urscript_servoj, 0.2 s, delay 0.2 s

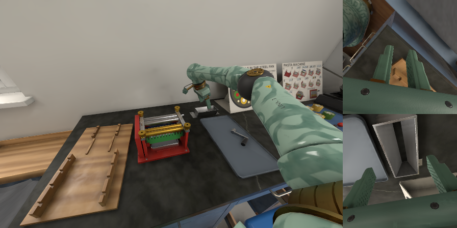R joints 114 40 -122 47 126 -109 142, 591 -523 1011, -10 -40 -91, 97 -22 -1, 78. L joints 126 74 -102 122 146 -122 15, 389 341 1060, 0 1 -100, 97 26 0, 22. Torso joints 297. Base. Head -29 34. Camera 159 -44 1351, 72 -41 -57, -49 -87 0
servoj([1.9932, 0.7026, -2.1284, 0.8271, 2.1910, -1.9072, 2.4733]) # right
rq_move(73) # right
servoj([2.1994, 1.2927, -1.7821, 2.1351, 2.5400, -2.1270, 0.2696]) # left
rq_move(205) # left
set_torso([0.297])
set_base([0.000, 0.000, 0.0000])
set_head([-0.5144, 0.6002])

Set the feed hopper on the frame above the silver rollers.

servoj([1.9684, 0.7030, -2.1261, 0.7846, 2.1584, -1.8756, 2.4539]) # right
set_head([-0.5128, 0.6002])
